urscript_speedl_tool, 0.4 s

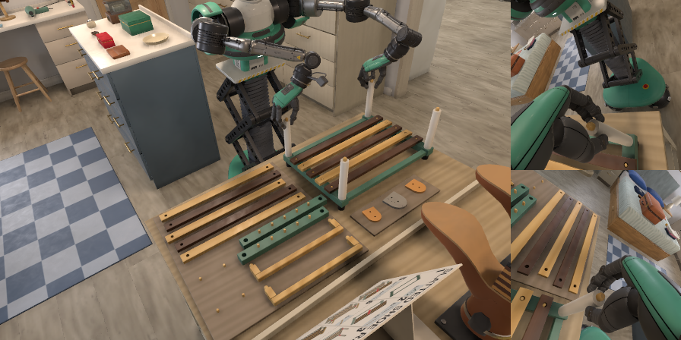R 37 650 997, 0 100 -1, -94 0 -35, 17, tips 12 30 124, 24 61 124, 6 63 124, -10 43 56, -22 42 51. L 376 652 1212, 0 100 1, 89 0 -46, 16, tips 16 -31 124, 24 -62 125, 5 -62 124, -10 -43 56, -22 -42 51. Base. Camera 839, -7 65 76, 99 11 0

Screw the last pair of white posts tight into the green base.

speedl(in_tool([0.000, 0.000, 0.000, 0.00, 0.00, 0.00]), a=5) # right
rq_move(192) # right
set_thumb([-0.011, -0.029, 0.006]) # right
set_index([0.003, 0.016, 0.003]) # right
set_middle([0.000, 0.018, 0.003]) # right
set_ring([0.000, 0.000, 0.000]) # right
set_little([0.000, 0.000, 0.000]) # right
speedl(in_tool([0.000, 0.000, 0.000, 0.00, 0.00, 0.00]), a=5) # left
rq_move(194) # left
set_thumb([0.002, 0.031, 0.006]) # left
set_index([0.002, -0.021, 0.003]) # left
set_middle([0.000, -0.019, 0.003]) # left
set_ring([0.000, 0.000, 0.000]) # left
set_little([0.000, 0.000, 0.000]) # left
set_base([0.000, 0.000, 0.000])
